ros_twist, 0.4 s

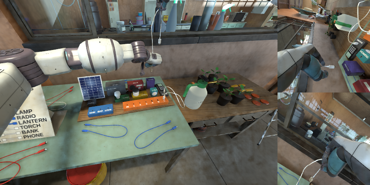R 966 -7 550, 28 9 -96, 90 33 30, 0, tips 24 49 134, 28 65 136, 9 56 79. L 915 15 241, 70 20 -69, -38 91 -13, 11, tips 21 -36 153, 23 -80 155, 9 -54 93. Base. Camera 233 11 574, 75 10 -66, 14 -99 0

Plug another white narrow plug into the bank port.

right_twist: {linear: {x: 0.000, y: 0.000, z: 0.000}, angular: {x: 0.00, y: 0.00, z: 0.00}}
right_gripper: {position: 0.000}
right_thumb: {thumb_x: 0.000, thumb_y: 0.000, thumb_z: 0.000}
right_index: {index_x: 0.000, index_y: 0.000, index_z: 0.000}
right_middle: {middle_x: 0.000, middle_y: 0.000, middle_z: 0.000}
left_twist: {linear: {x: 0.000, y: 0.000, z: 0.000}, angular: {x: 0.00, y: 0.00, z: 0.00}}
left_gripper: {position: 0.011}
left_thumb: {thumb_x: 0.000, thumb_y: 0.000, thumb_z: 0.000}
left_index: {index_x: 0.000, index_y: 0.000, index_z: 0.000}
left_middle: {middle_x: 0.000, middle_y: 0.000, middle_z: 0.000}
cmd_vel: {linear: {x: 0.000, y: 0.000}, angular: {z: 0.000}}
